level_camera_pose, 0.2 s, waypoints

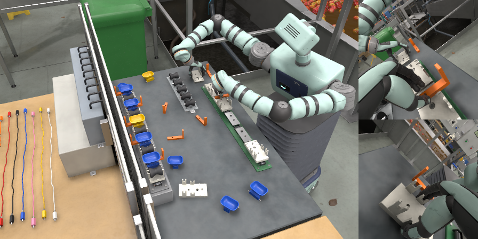R 79 1040 1494, 0 100 0, 96 0 27, 53, tips 13 6 104, 17 72 105, 3 72 105. L 186 990 1253, 20 97 9, 32 2 -95, 18, tips 13 -25 105, 18 -55 106, 3 -56 105. Base. Camera 1904, -1 68 73, 100 2 0
R520760623500600500596500527053t500500500i500500500m500500500 L546747563520597509532502405018t500500500i500500500m500500500 B500500500

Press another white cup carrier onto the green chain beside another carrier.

R520760623500600500596500527035t502536491i500479497m500490498 L546741559520597510534502406023t500504500i500499500m500498500
